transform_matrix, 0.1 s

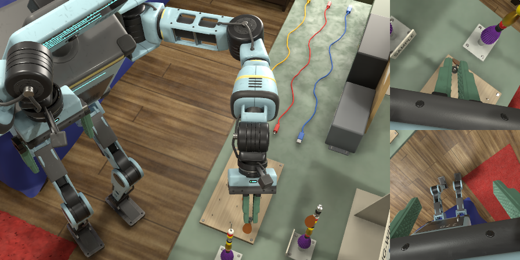R 439 -164 407, 0 0 -100, 0 -100 0, 110. L 684 135 87, 44 -38 -82, -64 -77 1, 11. Base. Camera 982 -297 1142, -45 38 -81, 66 75 -1
right matrix: 1.000 0.000 0.000 0.439 0.000 -1.000 0.000 -0.164 0.000 0.000 -1.000 0.407; gripper: 0.110
left matrix: 0.627 -0.644 0.439 0.684 -0.521 -0.765 -0.378 0.135 0.579 0.008 -0.815 0.087; gripper: 0.011
base: 0.000 0.000 0.000

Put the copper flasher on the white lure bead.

left matrix: 0.644 -0.617 0.452 0.682 -0.499 -0.787 -0.362 0.118 0.579 0.008 -0.815 0.127; gripper: 0.007
